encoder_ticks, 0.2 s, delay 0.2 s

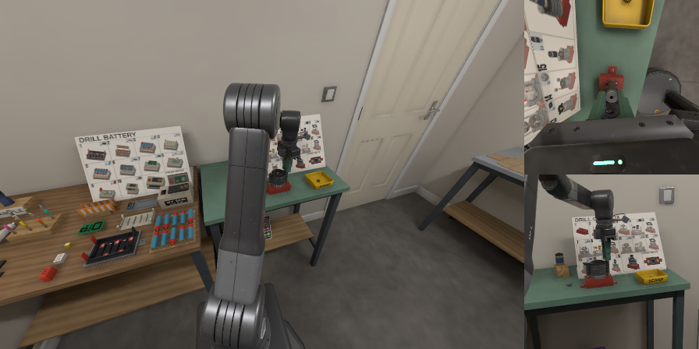R joints 26 38 66 0 77 51, 538 -306 967, 0 0 -100, -97 -23 0, 21. Torso joints 370. Base. Camera -84 -23 1427, 78 -21 -59, -26 -97 0
2343,2476,2794,2047,2922,2624,21,370,0,0,2048

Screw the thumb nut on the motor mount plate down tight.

2344,2478,2791,2047,2925,3227,0,370,0,0,2048
